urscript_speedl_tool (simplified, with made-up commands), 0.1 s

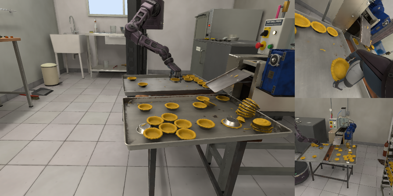R 195 298 1099, 0 100 0, 79 0 -61, 42, tips 12 2 104, 12 76 105, 5 37 54, -8 35 48, -18 34 44. Base. Camera 359, 1 37 93, 100 -2 0

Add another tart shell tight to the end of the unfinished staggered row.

speedl(in_tool([0.221, 0.070, 0.003, 0.00, 0.00, 0.21]), a=5)
rq_move(171)
set_thumb([0.000, 0.000, 0.000])
set_index([0.000, 0.000, 0.000])
set_middle([0.000, 0.000, 0.000])
set_ring([0.000, 0.000, 0.000])
set_little([0.000, 0.000, 0.000])
set_base([0.000, 0.000, 0.00])
